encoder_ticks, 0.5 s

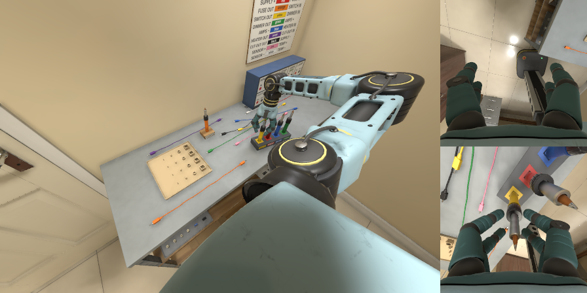R joints 67 112 -85 95 -78 75 -32, 264 -596 134, -3 9 -100, -98 -22 0, 29, tips 18 -22 131, 19 23 131, -19 22 131, -19 -22 131. L joints 136 67 -115 117 -67 98 -41, 391 268 328, 0 0 -100, 0 -100 0, 112, tips 19 66 131, 19 -66 131, -19 -66 131, -19 66 131. Torso joints 722. Base. Head -52 50. Camera 100 -62 619, 40 -51 -76, -78 -62 0
2808,3324,1075,3131,1163,2906,1686,29,18,-22,131,19,23,131,-19,22,131,-19,-22,131,3590,2805,739,3385,1288,3159,1577,112,19,66,131,19,-66,131,-19,-66,131,-19,66,131,722,0,0,2048,1461,2611

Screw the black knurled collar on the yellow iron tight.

2798,3323,1082,3132,1152,2919,1484,5,18,-13,130,19,13,130,-19,13,129,-19,-13,130,3590,2805,739,3385,1288,3159,1577,112,19,66,131,19,-66,131,-19,-66,131,-19,66,131,722,0,0,2048,1462,2612
